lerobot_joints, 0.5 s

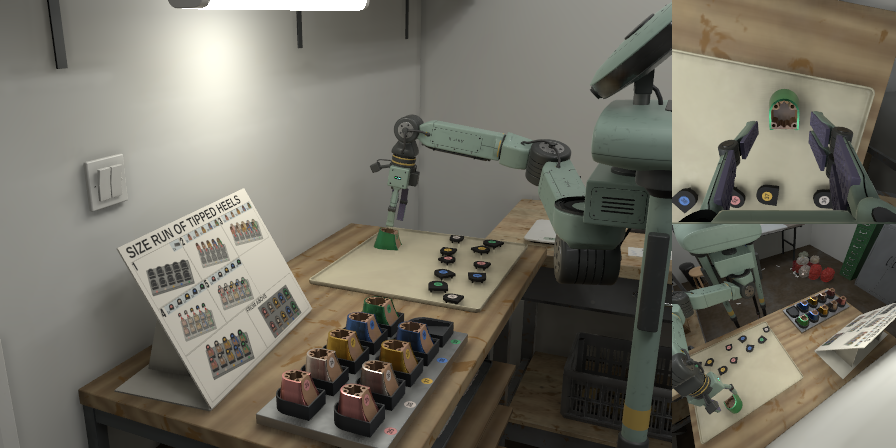R joints 72 108 -85 76 -72 90 -4, 760 -304 940, 16 4 -99, 18 -98 -1, 65. Torso joints 581. Base. Camera 82 1337 1451, 44 -85 -29, -89 -46 -2
{"j1.pos": 72.1, "j2.pos": 108.3, "j3.pos": -85.1, "j4.pos": 75.6, "j5.pos": -72.1, "j6.pos": 89.6, "j7.pos": -4.5, "grip.pos": 54, "t1.pos": 581.1, "forward.pos": 0.0, "left.pos": 0.0, "turn_left.pos": 0.0}

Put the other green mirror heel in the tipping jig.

{"j1.pos": 72.0, "j2.pos": 107.6, "j3.pos": -85.9, "j4.pos": 76.3, "j5.pos": -73.1, "j6.pos": 88.4, "j7.pos": -4.1, "grip.pos": 54, "t1.pos": 581.0, "forward.pos": 0.0, "left.pos": 0.0, "turn_left.pos": 0.0}
